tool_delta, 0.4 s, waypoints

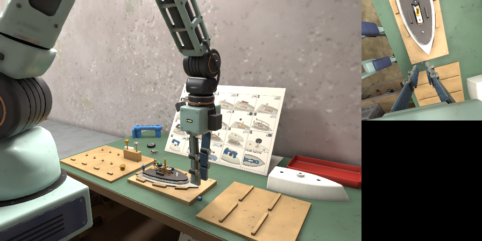R 43 287 608, -2 100 1, 61 0 79, 23. Base. Camera 1204, 0 23 97, 100 2 0

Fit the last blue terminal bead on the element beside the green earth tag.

R487501536500498499500
